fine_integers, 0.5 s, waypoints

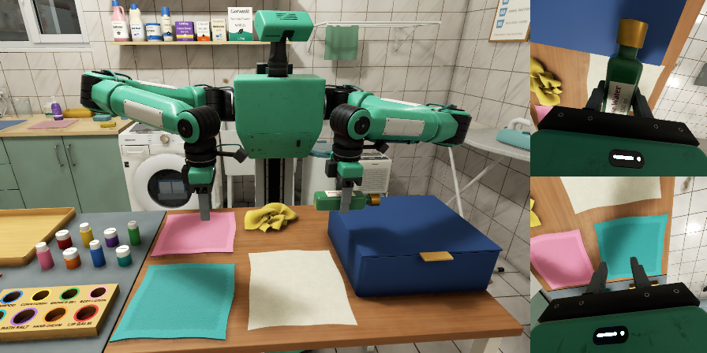R 599 -218 1029, -1 0 -100, 100 1 -1, 41. L 575 115 1024, -2 0 -100, 100 1 -2, 44. Base. Camera 1259 -113 1391, -92 5 -39, 6 100 0
59860,-21849,102865,-22093,-22272,64,4051,57464,11500,102422,-22024,-22282,208,4385,0,0,0

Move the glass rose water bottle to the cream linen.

59858,-21910,102850,-22093,-22271,66,4051,60139,3431,97435,-22053,-22286,83,3888,-5,-8,-2
